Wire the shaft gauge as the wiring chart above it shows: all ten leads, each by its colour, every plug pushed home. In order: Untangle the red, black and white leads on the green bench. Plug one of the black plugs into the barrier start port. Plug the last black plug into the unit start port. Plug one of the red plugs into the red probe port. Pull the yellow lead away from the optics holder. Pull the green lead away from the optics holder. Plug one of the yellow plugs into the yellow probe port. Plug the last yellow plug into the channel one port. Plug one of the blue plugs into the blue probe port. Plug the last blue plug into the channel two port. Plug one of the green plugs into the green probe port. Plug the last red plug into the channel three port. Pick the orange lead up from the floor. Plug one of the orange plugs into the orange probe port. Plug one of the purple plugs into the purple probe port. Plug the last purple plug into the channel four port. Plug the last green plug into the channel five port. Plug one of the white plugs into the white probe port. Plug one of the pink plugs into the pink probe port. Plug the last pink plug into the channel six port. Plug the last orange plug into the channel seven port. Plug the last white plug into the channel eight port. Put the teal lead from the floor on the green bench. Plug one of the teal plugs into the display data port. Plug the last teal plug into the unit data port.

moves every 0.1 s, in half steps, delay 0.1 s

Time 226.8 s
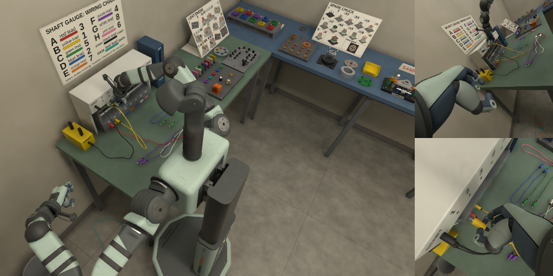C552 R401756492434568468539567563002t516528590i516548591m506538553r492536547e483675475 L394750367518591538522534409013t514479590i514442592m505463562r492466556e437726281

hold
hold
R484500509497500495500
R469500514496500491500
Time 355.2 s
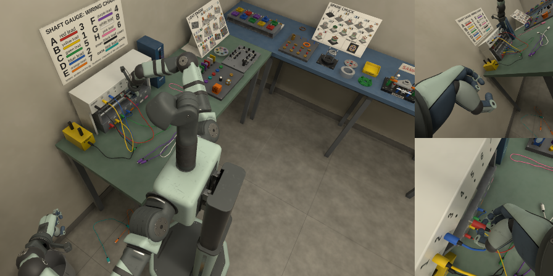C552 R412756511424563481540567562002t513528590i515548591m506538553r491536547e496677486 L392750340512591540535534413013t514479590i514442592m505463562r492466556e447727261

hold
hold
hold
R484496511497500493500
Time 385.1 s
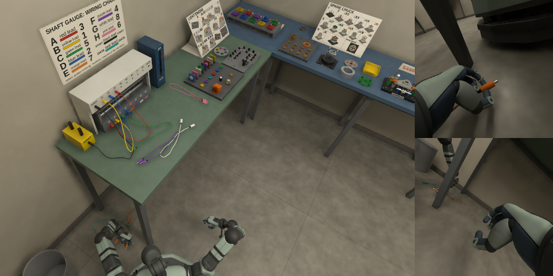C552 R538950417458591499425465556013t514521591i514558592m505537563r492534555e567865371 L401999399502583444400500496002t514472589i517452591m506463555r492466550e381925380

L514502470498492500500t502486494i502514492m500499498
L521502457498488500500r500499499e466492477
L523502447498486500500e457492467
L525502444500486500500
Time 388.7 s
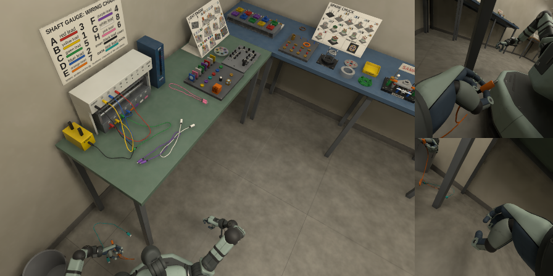C552 R538950417458591499425466556013t514521591i514558592m505537563r492534555e567865372 L407950364580534451448500415002t514472589i515452591m506462553r492464547e352930299

hold
hold
hold
hold
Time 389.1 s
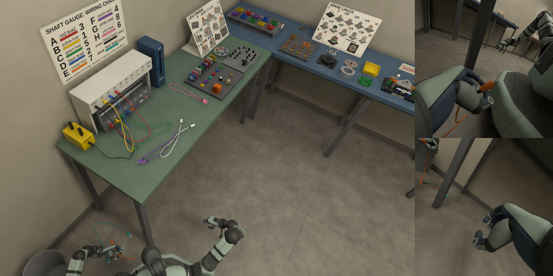C552 R538950417458591499425466556013t514521591i514558592m505537563r492534555e567865372 L407950364580534451448500415002t514472589i515452591m506462553r492464547e352930299

hold
hold
hold
hold
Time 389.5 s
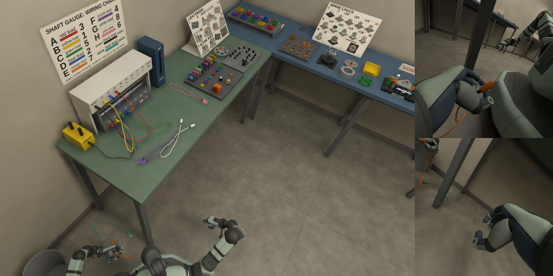C552 R538950417458591499425466556013t514521591i514558592m505537563r492534555e567865372 L407950364580534451448500415002t514472589i515452591m506462553r492464547e352930299

hold
hold
Le498490500
R500494500 L500494498
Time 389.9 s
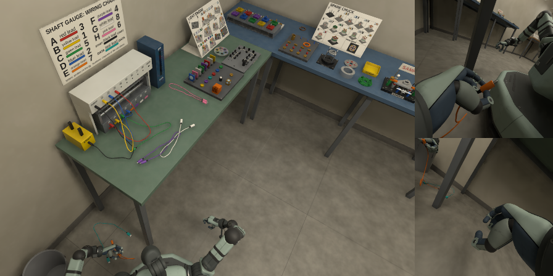C552 R538950417458591499425466556013t514521591i514558592m505537563r492534555e567865372 L407950364580534451448500415002t514472589i515452591m506462553r492464547e352929299

R500488500e500488500 L500486498e500484502
R500480500e500480500 L500480500e500478502
R500472498e502472500 L500474500e500470502
R500468498e500468500 L500468500e500466502
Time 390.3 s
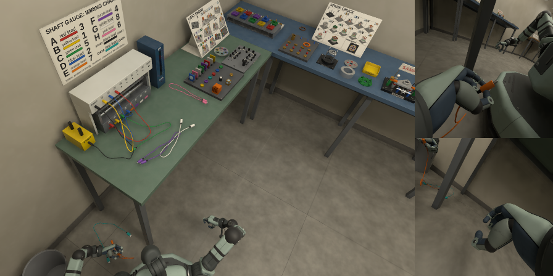C552 R538947418458591499425466556013t514521591i514558592m505537563r492534555e567861371 L407947364580534451448500415002t514472589i515452591m506462553r492464547e352925299

R500460500e500462502 L500460498e500460502
R500456500e500456502 L500454498e500456502
R500448500e498452498 L500450498e500452502
R500444498e497450493 L500444500e500454502
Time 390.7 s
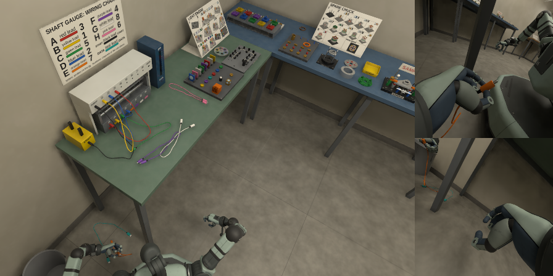C552 R538940417458591499425466556013t514521591i514558592m505537563r492534555e567855371 L407940364580534451448500415002t514472589i515452591m506462553r492464547e352919299

R500446498e497452495 L500446500e500456502
R500452498e498454498 L500450500e500458502
R500456500e500456502 L500456498e500456502
R500454500e500456500 L500454498e500454502
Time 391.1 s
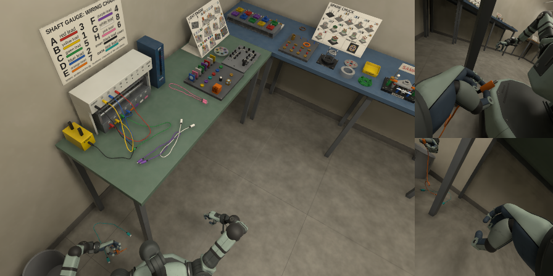C552 R538928417458591499425466556013t514521591i514558592m505537563r492534555e566842371 L407928364580534451448500415002t514472589i515452591m506462553r492464547e352908299

R500456500e500458502 L500456498e500454502
R500456498e500458500 L500456500e500454502
R500456498e500456500 L500454500e500456502
R500454498e500456500 L500452498t501486493e500456502
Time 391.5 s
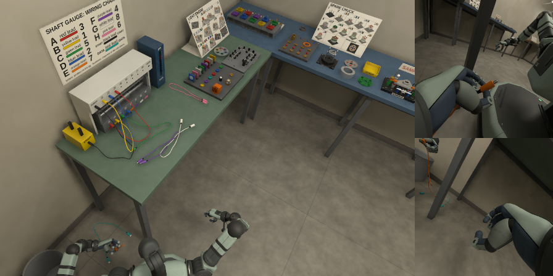C552 R538919417458591499425466556013t514521591i514558592m505537563r492534555e566833370 L407919364580534451448500415002t514472589i515452591m506462553r492464547e352898299

R500454500e500456502 L500454498e500454502
R500454500e500456500 L500456498e500454502
R500456500e500456500 L500456500e500454502
R500454498e500456500 L502454500e500454502
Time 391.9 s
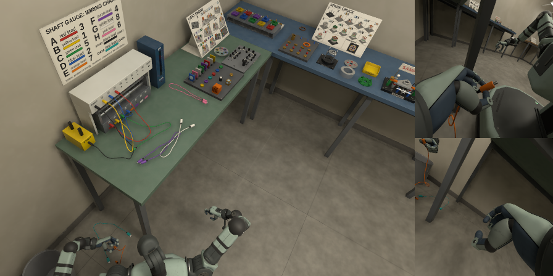C552 R538909417458591499425466556013t514521591i514558592m505537563r492534555e566824370 L407909364580534451448500415001t512472589i515452591m506462553r492464547e352889299

R500456498e500456502 L502454500e500454502
R500452498e500454500 L500452498e500454502
R500454500e500456500 L500454498e500454502
R500456500e500458502 L500456498e500454502
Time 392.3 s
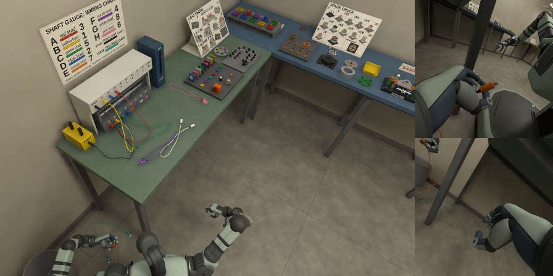C552 R538901417458591499425466556013t514521591i514558592m505537563r492534555e566817371 L407901364580534451448500415001t511471589i515452591m506462553r492464547e352882299

R500456500e500458500 L500456498e500454502
R502456498e500456500 L500454500e500456502
R500456498e500458500 L500456500e500456502
R500458498e500458502 L500458498e500456502
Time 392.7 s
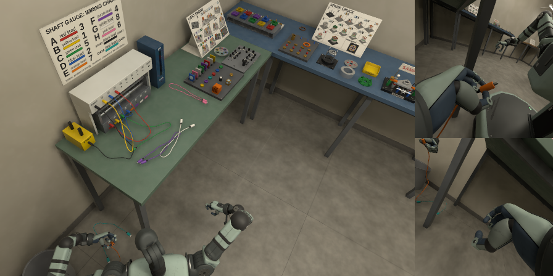C552 R538892417458591499425466556013t514521591i514558592m505537563r492534555e566808371 L407892364580534451448500415001t511471589i515452591m506462553r492464547e352873299

R500456500e500458500 L500456498e500456502
R500454500e500456500 L500454498e500456502
R500452498e500456500 L500452498e500454502
R500454498e500456500 L500454498e500454502
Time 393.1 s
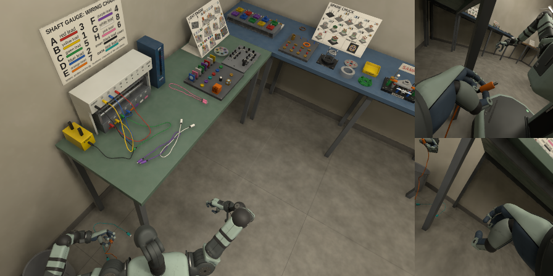C552 R538882418458591499425466556013t514521591i514558592m505537563r492534555e566796371 L407882364580534451448500415001t511471589i515452591m506462553r492464547e352861299

R500454498e500456500 L500454500e500454502
R500456500e500458502 L500456500e500456502
R500456498e500458502 L500456498e500456502
R502456498e500458500 L502456498e500456502
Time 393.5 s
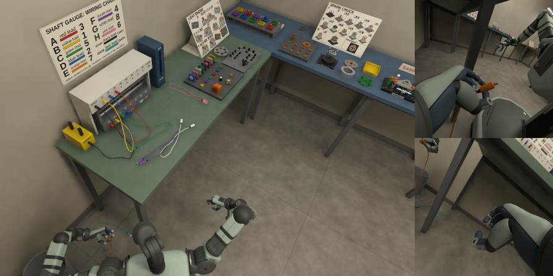C552 R538872418458591499425466556013t514521591i514558592m505537563r492534555e566787371 L407872364580534451448500415001t511471589i515452591m506462553r492464547e352852299

R502456498e500458500 L502456498e500456502
R500456500e500458500 L500456498e500456502
R500456500e500458500 L500456498t505486493e500456502
R500458498e500458502 L500458500e500456502
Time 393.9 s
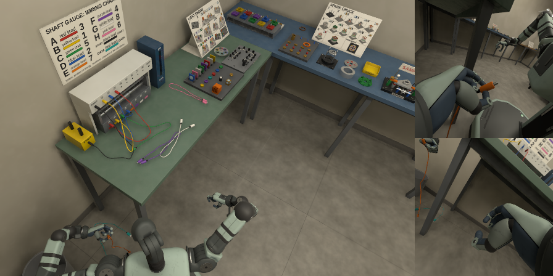C552 R538863418458591499425466556013t514521591i514558592m505537563r492534555e566778371 L407863364580534451448500415001t511471589i515452591m506462553r492464547e352843299

R500458498e500458502 L500456498e499456504
R500458498e502458502 L500458498e500454502
R500462498e503460505 L500462498e500454502
R500470498e503466507 L500468500e499456504
